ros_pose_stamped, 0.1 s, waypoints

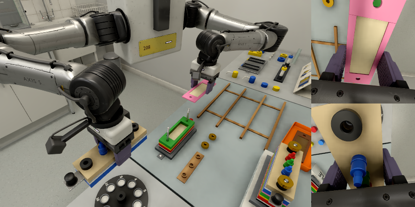R 464 -405 1079, 0 0 -100, -97 -26 0, 56. L 356 17 1041, 0 0 -100, -97 -23 0, 55. Base. Camera 733 -476 1418, -64 46 -62, 58 81 0
right_pose: {position: {x: 0.4643, y: -0.4046, z: 1.0788}, orientation: {x: 0.793, y: -0.609, z: 0.001, w: 0.001}}
right_gripper: {position: 0.0558}
left_pose: {position: {x: 0.3558, y: 0.0172, z: 1.0406}, orientation: {x: 0.785, y: -0.620, z: 0.000, w: 0.002}}
left_gripper: {position: 0.0547}
base: {forward: 0.0000, left: 0.0000, turn_left: 0.000}

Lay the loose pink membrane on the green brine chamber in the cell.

right_pose: {position: {x: 0.4640, y: -0.4050, z: 1.0810}, orientation: {x: 0.793, y: -0.609, z: 0.000, w: 0.003}}
right_gripper: {position: 0.0458}
left_pose: {position: {x: 0.3675, y: -0.0353, z: 1.0356}, orientation: {x: 0.775, y: -0.632, z: 0.000, w: 0.000}}
left_gripper: {position: 0.0448}
base: {forward: -0.0005, left: -0.0003, turn_left: 0.000}
